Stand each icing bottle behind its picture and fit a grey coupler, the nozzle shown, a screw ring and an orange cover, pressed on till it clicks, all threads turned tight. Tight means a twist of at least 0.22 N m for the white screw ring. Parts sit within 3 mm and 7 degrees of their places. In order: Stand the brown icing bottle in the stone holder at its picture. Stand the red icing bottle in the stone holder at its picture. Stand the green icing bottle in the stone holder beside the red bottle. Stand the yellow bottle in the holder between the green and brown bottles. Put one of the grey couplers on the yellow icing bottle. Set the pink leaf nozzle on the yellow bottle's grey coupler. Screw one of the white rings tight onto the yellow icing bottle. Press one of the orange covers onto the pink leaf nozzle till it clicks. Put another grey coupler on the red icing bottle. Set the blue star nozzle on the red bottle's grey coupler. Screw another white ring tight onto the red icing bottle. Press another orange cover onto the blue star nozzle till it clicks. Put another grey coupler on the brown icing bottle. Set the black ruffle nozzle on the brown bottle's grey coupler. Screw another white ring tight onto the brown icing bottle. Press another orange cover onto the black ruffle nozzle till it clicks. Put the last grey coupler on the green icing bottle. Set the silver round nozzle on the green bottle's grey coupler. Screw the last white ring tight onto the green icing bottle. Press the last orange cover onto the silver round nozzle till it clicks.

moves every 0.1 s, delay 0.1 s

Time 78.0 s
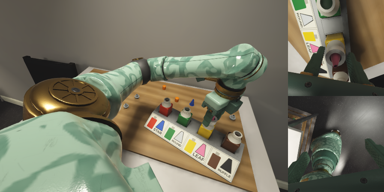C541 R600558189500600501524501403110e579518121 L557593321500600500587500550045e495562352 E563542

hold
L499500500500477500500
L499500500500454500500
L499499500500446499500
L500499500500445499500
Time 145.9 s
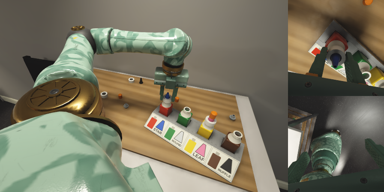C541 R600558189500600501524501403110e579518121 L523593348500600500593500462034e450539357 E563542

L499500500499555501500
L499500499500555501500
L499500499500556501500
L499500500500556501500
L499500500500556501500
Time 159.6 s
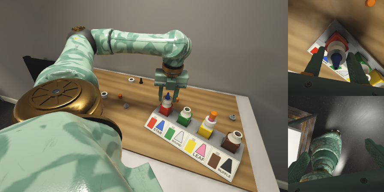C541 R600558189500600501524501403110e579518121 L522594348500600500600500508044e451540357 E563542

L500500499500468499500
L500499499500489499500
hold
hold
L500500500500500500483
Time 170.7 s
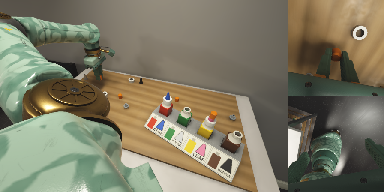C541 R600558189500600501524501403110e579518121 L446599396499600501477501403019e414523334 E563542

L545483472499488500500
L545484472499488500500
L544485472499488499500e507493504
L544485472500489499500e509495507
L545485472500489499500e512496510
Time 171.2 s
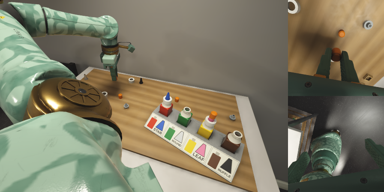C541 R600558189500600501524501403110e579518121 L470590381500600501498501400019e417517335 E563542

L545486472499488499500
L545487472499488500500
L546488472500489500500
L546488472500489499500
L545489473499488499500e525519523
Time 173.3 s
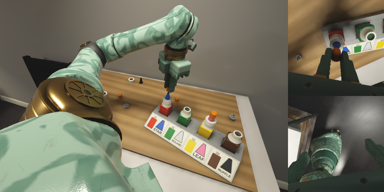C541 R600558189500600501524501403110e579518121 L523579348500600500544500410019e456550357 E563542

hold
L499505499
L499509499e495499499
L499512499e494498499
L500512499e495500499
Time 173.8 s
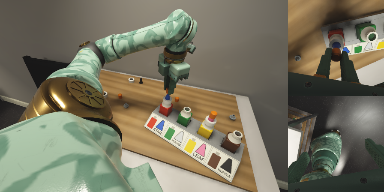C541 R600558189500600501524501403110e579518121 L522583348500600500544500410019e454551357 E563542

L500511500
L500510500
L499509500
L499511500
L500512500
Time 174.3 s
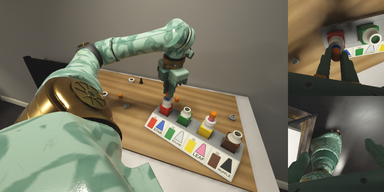C541 R600558189500600501524501403110e579518122 L523587348501600501544500410019e453551357 E563542

L500512500
hold
L500509500
L500504500
L500499500
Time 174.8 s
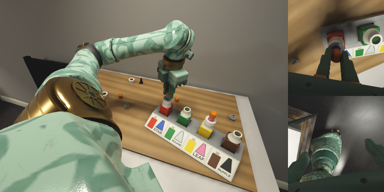C541 R600558189500600501524501403110e579518122 L523587348500600500544500410019e453552357 E563542

L500496500
L500493500
L499493499
hold
hold
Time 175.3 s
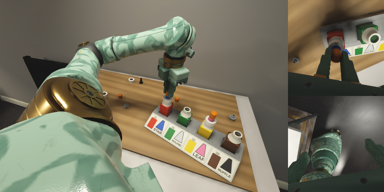C541 R600558189500600501524501403110e579518121 L523586348500600500544500410019e454551357 E563542

hold
L499503500
L499506500
hold
L500501500
hold
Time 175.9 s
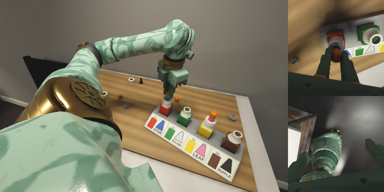C541 R600558189500600501524501403110e579518121 L523587348500600500544500410019e453551357 E563542

hold
L499500500500500500515
hold
L500499500
hold
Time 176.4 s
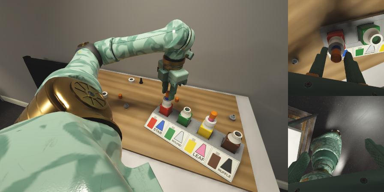C541 R600558189500600501524501403110e579518121 L523587348500600500544500410034e453551357 E563542

hold
hold
L500489500
L503478500
L518476499500499500500
L534482498e541497506
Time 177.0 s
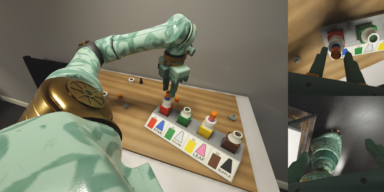C541 R600558189500600501524501403110e579518121 L524581348500600500544500410034e459550358 E563542

L546494498500498500500e545494505
L549506498500497500500e546497501
L549514498500497499500e545501498
L549517499500497499500e543507494
L548520499501498499500
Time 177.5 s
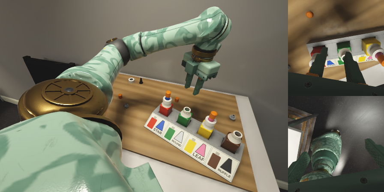C541 R600558189500600501524501403110e579518121 L549582347499600500548500412034e483549358 E563542

L548522498501498499500
L547524497500497499500
L547524498500497499500
L546526498501498499500
L545527498501498499500
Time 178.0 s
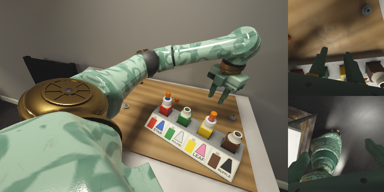C541 R600558189500600501524501403110e579518121 L574594346499600500552500415034e507557348 E563542

L544528498500497499500
L542529499500497499500e539513466
L532526499e531511470
L522522498501499499500e521507477
L511512500
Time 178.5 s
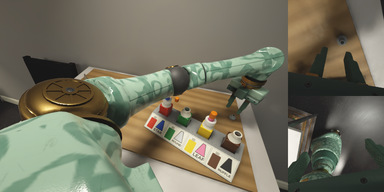C541 R600558189500600501524501403110e579518121 L595607345499600499555500417034e525561333 E563542

hold
L499502501
hold
hold
hold
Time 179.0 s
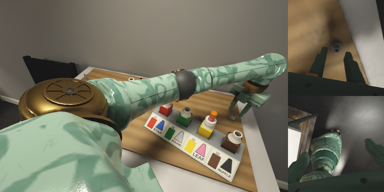C541 R600558189500600501524501403110e579518121 L597609345500600500556500417034e526561332 E563542

L500508498
L500516498
L499517498
L499512499
L500507500
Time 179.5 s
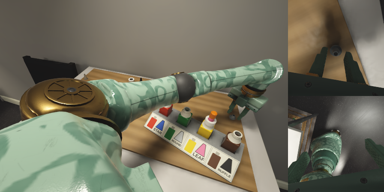C541 R600558189500600501524501403110e579518121 L597615344499600500556501417034e526564331 E563542

L500502500
hold
hold
L499499500500500500476
hold
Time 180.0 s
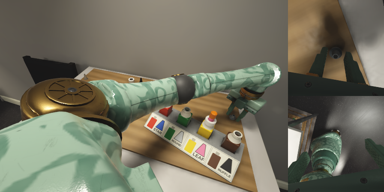C541 R600558189500600501524501403110e579518121 L597616344500600500556500417032e526565331 E563542

hold
hold
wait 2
L500488499
L498476496
L492465488
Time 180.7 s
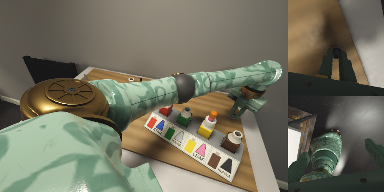C541 R600558189500600501524501403110e579518121 L597611344500600500556500417014e525563332 E563542

L486460480
L481460471499500500500
L477465465
L474471461
L473476459
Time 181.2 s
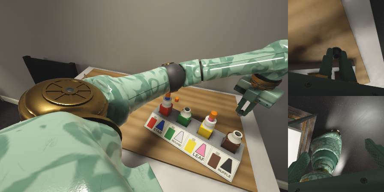C541 R600558189500600501524501403110e579518121 L587592328501600501556500417014e518558341 E563542

L472480457
L472485457
L476493465
L483500475
L491502487e499502500
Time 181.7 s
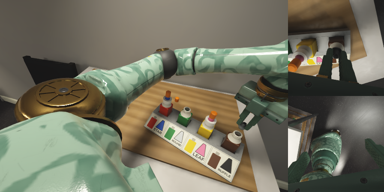C541 R600558189500600501524501403110e579518121 L574586309500600500556500417014e514551346 E563542

Le500503499
hold
hold
L499503499
L499507499
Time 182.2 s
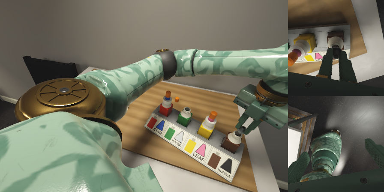C541 R600558189500600501524501403110e579518121 L573587308500600500556500417014e514552345 E563542

L499509500
L499509500
L499508500
L499506500
hold
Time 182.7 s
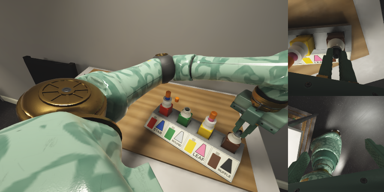C541 R600558189500600501524501403110e579518121 L573592308500600500556500417014e513556345 E563542

hold
L500500500
hold
L500500500500500500515
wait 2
L499499499
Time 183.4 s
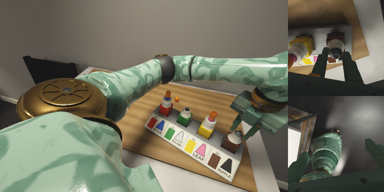C541 R600558189500600501524501403110e579518121 L573592308500600500556500417029e513556345 E563542

hold
hold
hold
L499487502500500500507
L496474505500499500500
L488466516500498499500e488476512
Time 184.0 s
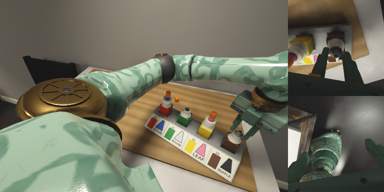C541 R600558189500600501524501403110e579518121 L573588309500600500556500417036e513551346 E563542

L479467527500496500500
L472477537500494500500
L468488542500492500500
L466497544500492501500
L466501543500492501500
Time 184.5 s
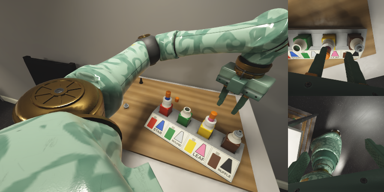C541 R600558189500600501524501403110e579518121 L560576326501600500564499424036e494543356 E563542

L466505543500491501500
L467508544500491500500
L467510544500492500500
L467511543501492501500
L467512542501492501500
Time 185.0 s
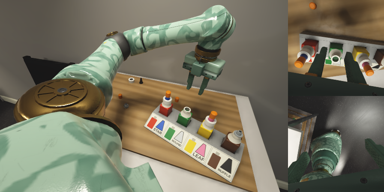C541 R600558189500600501524501403110e579518121 L542580350501600499575499434036e470544360 E563542

L467513542500491500500
L468515542500491500500
L468515543501492500500
L468516542501492500500
L468517541500492500500
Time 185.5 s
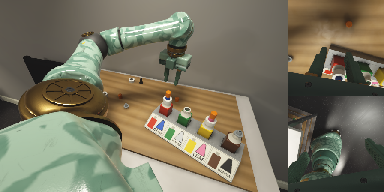C541 R600558189500600501524501403110e579518121 L525588373500600500585500447036e453543358 E563542

L468517541500492500500
L468518541501491500500
L469519541501491501500
L470520540500492500500
L470521540500492500500
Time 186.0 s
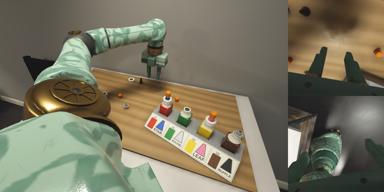C541 R600558189500600501524501403110e579518121 L508598396500600500592500461036e447543356 E563542

L471522539501492500500
L476520531501493500500
L484517521501495500500
L492510511
hold
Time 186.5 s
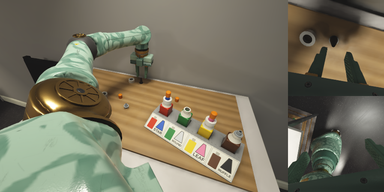C541 R600558189500600501524501403110e579518121 L496609412500600500596500472036e450545357 E563542

hold
hold
L500500500
hold
L500506500
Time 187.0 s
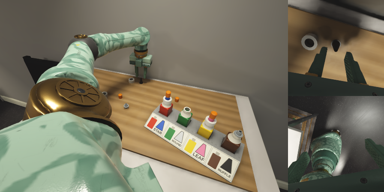C541 R600558189500600501524501403110e579518121 L496609413500600500596500472036e450545357 E563542

L500519501
L500524502
L500519502500499500500
L500510500
L499503500500500500500
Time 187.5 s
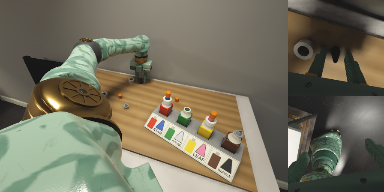C541 R600558189500600501524501403110e579518121 L496618413500600500596500473036e452549357 E563542

L499500500
hold
hold
L500499499500500500477
hold
hold
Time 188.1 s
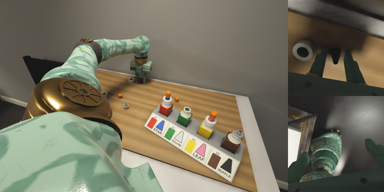C541 R600558189500600501524501403110e579518121 L496618413500600500596500473017e452549357 E563542

hold
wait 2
L503488496
L507477491
L515471479500501500500
L523470468500503500500
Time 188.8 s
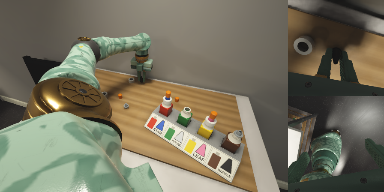C541 R600558189500600501524501403110e579518121 L498612410500600500596500473017e449545357 E563542

L528472462500505500500
L530474460499506500500
L531477459499506500500
L531478458499506500500
L531480458499506500500
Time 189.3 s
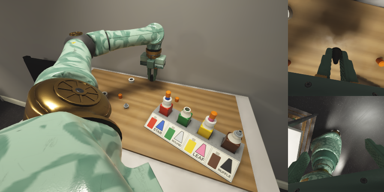C541 R600558189500600501524501403110e579518121 L513598390500600501593500464017e449543357 E563542

L532481457499507500500
L532482458499507500500
L532482458499506500500
L532483457500506500500
L532484456500506500500
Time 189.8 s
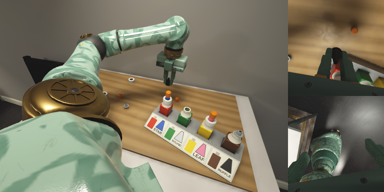C541 R600558189500600501524501403110e579518121 L530588367500600500588500453017e461546359 E563542

L533485456499506500500
L533485457499507499500
L532487457500507499500
L532488456500506500500
L532490456500506500500
